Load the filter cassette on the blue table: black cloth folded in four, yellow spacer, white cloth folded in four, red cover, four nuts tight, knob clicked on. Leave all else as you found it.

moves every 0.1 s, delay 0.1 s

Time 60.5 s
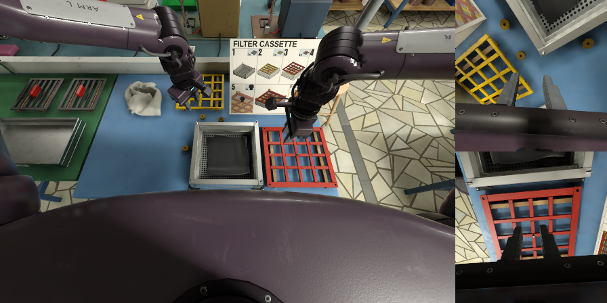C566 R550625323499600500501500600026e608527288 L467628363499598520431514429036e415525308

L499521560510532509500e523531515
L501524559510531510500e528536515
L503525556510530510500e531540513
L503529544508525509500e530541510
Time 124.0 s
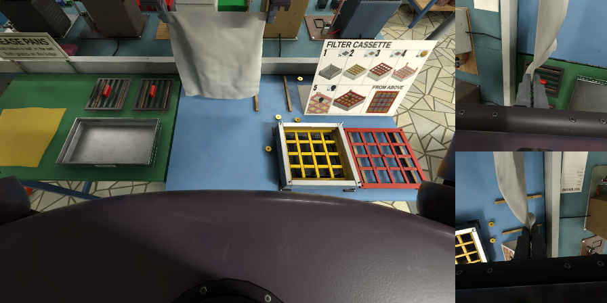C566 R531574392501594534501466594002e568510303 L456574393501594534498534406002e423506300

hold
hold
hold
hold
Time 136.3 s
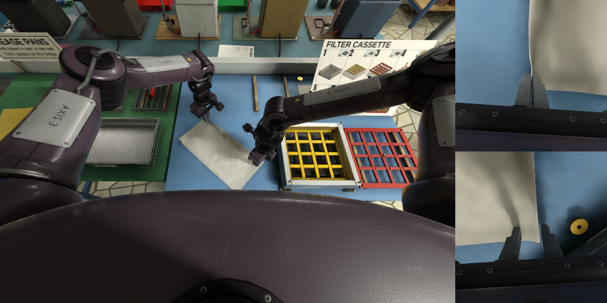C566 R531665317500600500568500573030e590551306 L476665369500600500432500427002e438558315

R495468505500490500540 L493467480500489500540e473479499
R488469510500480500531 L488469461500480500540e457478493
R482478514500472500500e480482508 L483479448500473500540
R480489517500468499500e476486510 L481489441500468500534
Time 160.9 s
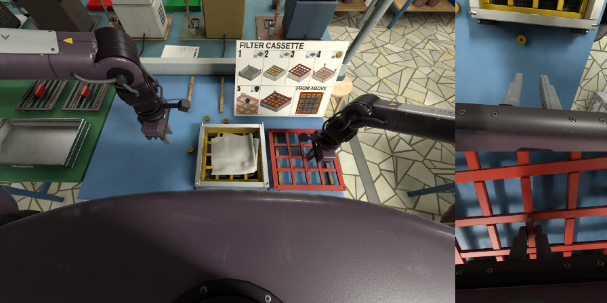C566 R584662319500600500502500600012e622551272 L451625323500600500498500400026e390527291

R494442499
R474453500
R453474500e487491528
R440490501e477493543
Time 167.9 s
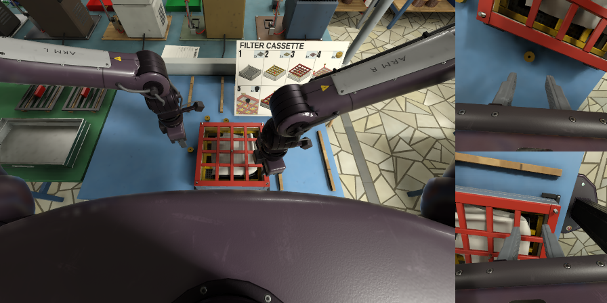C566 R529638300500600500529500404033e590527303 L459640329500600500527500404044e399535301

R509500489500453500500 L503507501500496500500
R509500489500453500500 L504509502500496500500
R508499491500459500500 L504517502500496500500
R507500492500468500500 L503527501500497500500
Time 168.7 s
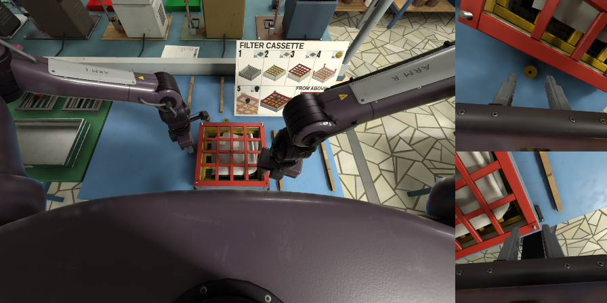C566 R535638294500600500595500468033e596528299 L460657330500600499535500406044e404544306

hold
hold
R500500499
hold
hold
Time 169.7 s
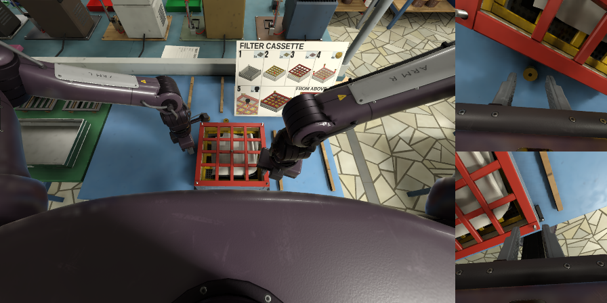C566 R535638294500600500594500467033e596528299 L461660330500600500535500406044e405547306

L499520500501498500500
L499512499
hold
hold
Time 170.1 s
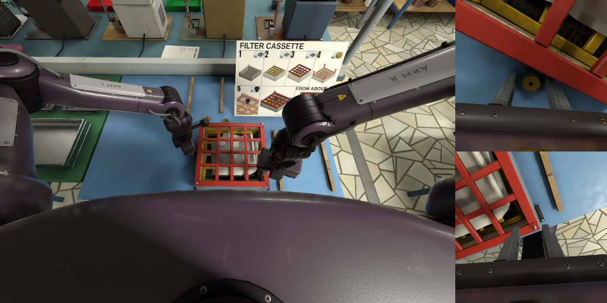C566 R535638294500600500594500467033e596528299 L460667330500600500537500407044e406552307

L500499499500500500460
L500499499500500500460
L501499499500500500460
hold
hold
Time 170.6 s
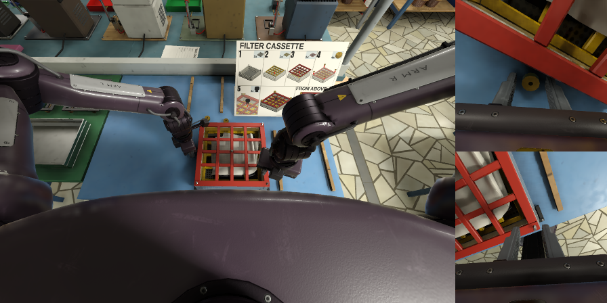C566 R535638294500600500594500467033e596528299 L460667330500600500537500407044e406552307

L500499499500500500463
hold
hold
hold
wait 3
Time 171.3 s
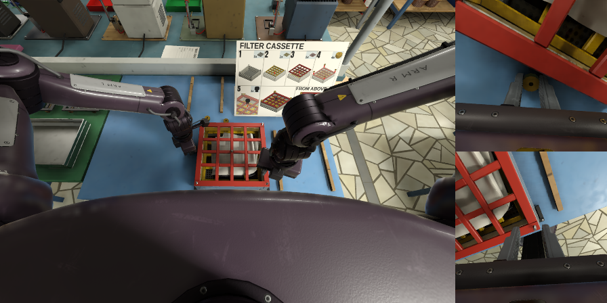C566 R535638294500600500594500467033e596528299 L460667330500600500537500407023e406552307

L500486499
L500470499
L500454499
R499499500500502500511 L499446498
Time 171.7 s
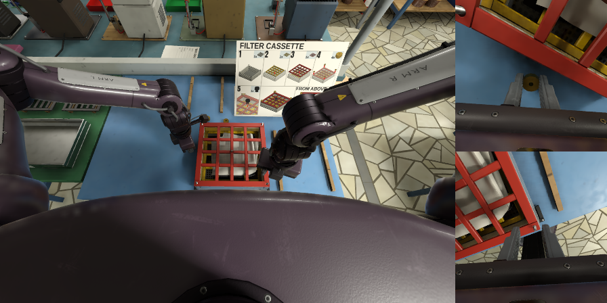C566 R535638294500600500594500467033e596528299 L460659330500600500537500407023e404549306

R497500505500515500500 L498450496500498501500
R494501511500530499500 L497463492499496501500
R491501516500539499500 L496480491499495500500
R490501518500544500500e492506506 L495493491500495500500
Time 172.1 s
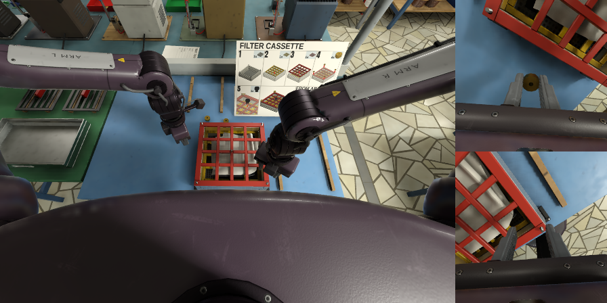C566 R533639298501600500580499440044e595529301 L459640329500600500541501409023e399539302

R489502519501546500500 L495499490500495500500
R489502519501546500500 L496499489500494500500
R490501518500546500500 L496499489500494500500
R491501518500546501500 L495499489500495500500
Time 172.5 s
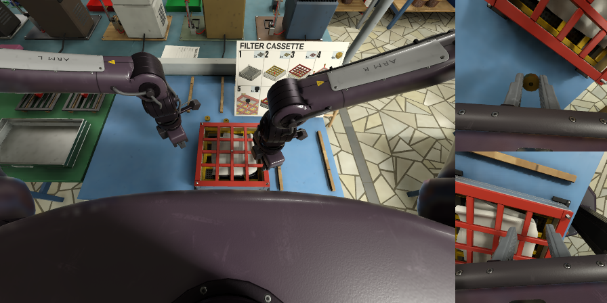C566 R528640307501600500523499403044e592532303 L457639324500600500548500412023e396539299

R490501518501546500500 L495499489500495500500
R490501519501546500500e491508506 L496499489500494500500
R490501519500546500500e490507506 L496499490500494500500
R490501519500546500500 L495499490500494500500
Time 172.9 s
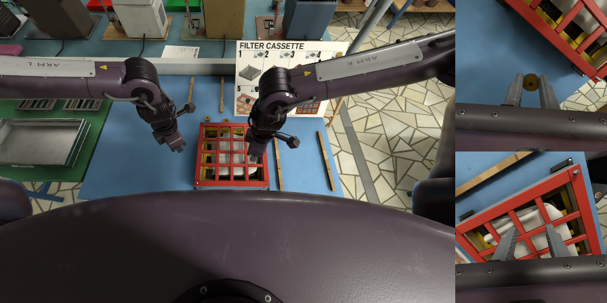C566 R524640316500600500454500411044e589537306 L455639320500600500555500417023e393539297

R490502518500546500500 L495499489500494500500
R490502518501547500500 L496499489500495500500
R490501518501547500500 L496499490500495500500
R491501518500546500500 L496499490500494500500e497498496
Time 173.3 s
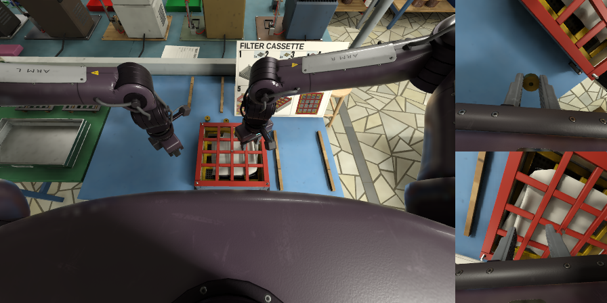C566 R519641324500600500407500462044e585542308 L453639316500600500562500422023e390540294

R491501519500546500500e488509505 L496499489500494500500
R490501519501546500500e483498506 L496499489500494500500
R490501518501546500500e483499505 L496499489499494500500
R490501519500546500500e484505505 L496499490500495500500e496503495
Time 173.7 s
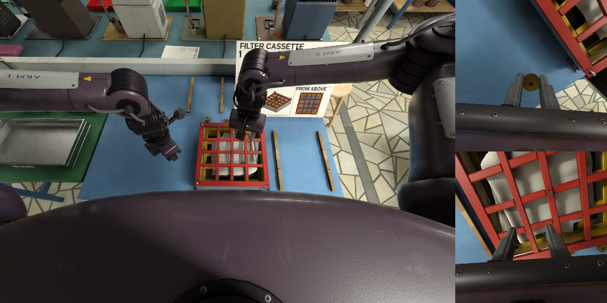C566 R515642333500600500405500531044e580545310 L451639312500600500569500428023e387540291

R490501519500546500500e482504505 L496499490500495500500
R491501519501546500500e482503504 L496498490500494500500
R492503517500546500500e483503504 L496500489500494500500
R491501518500546500500e481502504 L497498489500495500500
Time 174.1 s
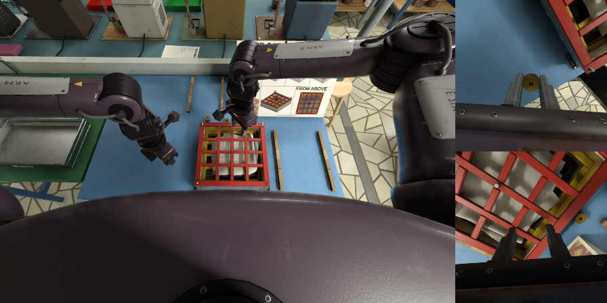C566 R511643342500600500448500585044e573545312 L449638308500600500575500434023e385540288

R490500519501546500500e481504504 L496498489500495501500
R490501518501546500500e480504503 L496500489500494501500
R491501519500546500500e478505502 L496499490500494500500
R491501519500547500500e477505502 L496499490500494500500
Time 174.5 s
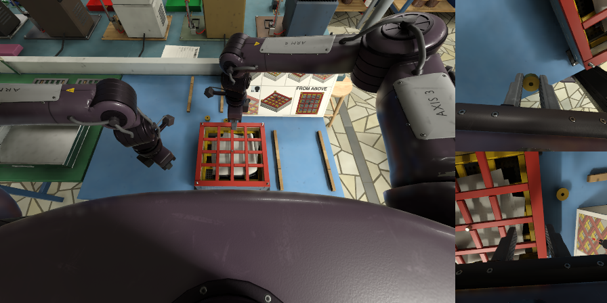C566 R506643350500600500515500599044e565546314 L447638304500600500581500441023e382541285

R491501518500547500500e476505501 L496499490500494500500
R491501518501546500500e475505502 L497499489500495500500
R491501518501546500500e474508500 L497499489500495500500
R491503518501545500500e473514498 L497499489500494500500
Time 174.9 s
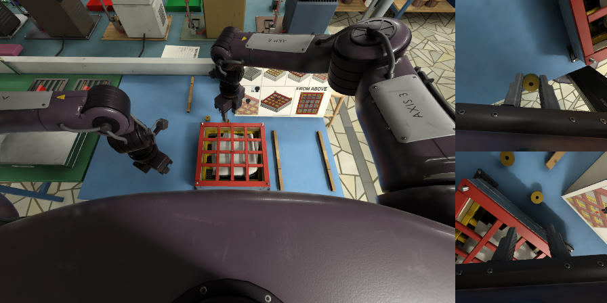C566 R502644359501600500576500565044e556549314 L445638300500600500585500448023e380542281

R492513515500539501500e472520497 L497499491500495500500
R495524511500530500500 L497499493500496500500
R498528506501517500500
R500525501501506500500
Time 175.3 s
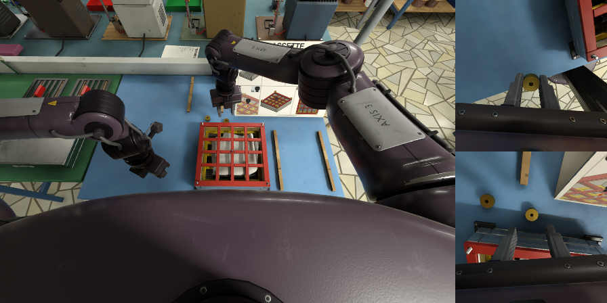C566 R498652366501600499598500518044e545556313 L443638296500600500589500454023e378542278

R502515499
hold
hold
hold
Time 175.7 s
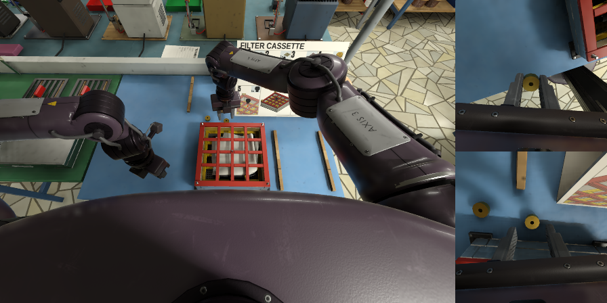C566 R498658366501600500599499515044e541561312 L443638296500600500589500454023e378542278

hold
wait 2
R502499497
hold
hold
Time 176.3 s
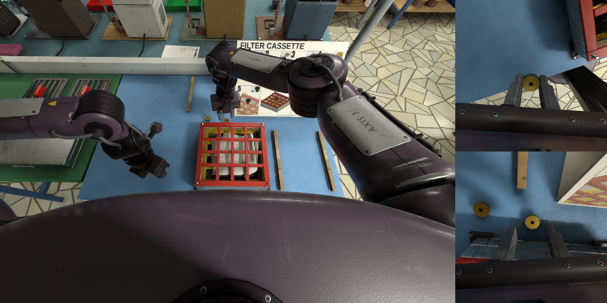C566 R498658366501600500599499516044e542561312 L443638296500600500589500454023e378543278

R502499498
hold
R502504498500502500500
R502513499500504500500
R502520500500505500500
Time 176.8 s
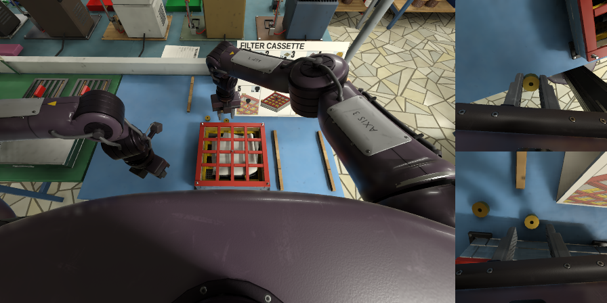C566 R499658366501600500599499514044e541561312 L443638296500600500589500454023e378543278

R502521501500506500500
R502515500500505500500
hold
hold
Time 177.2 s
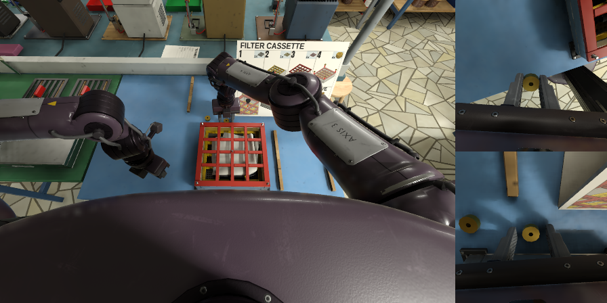C566 R499667367501600499600499506044e533568308 L443638296500600500589500454023e378542278

hold
R503499497501500501460
R502499497501500501460
R502499497500500500460
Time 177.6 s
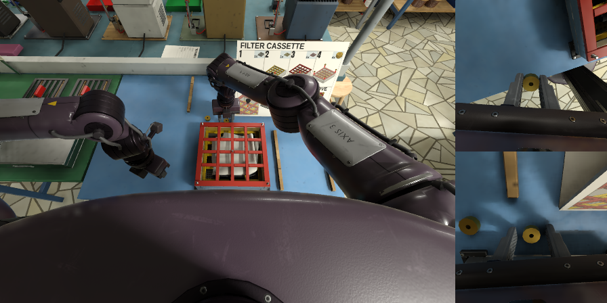C566 R499667368500600500600500506044e534568308 L443638296500600500589500454023e378542278

hold
R501498496500500500460 L500499498
R501498496500500500472
hold
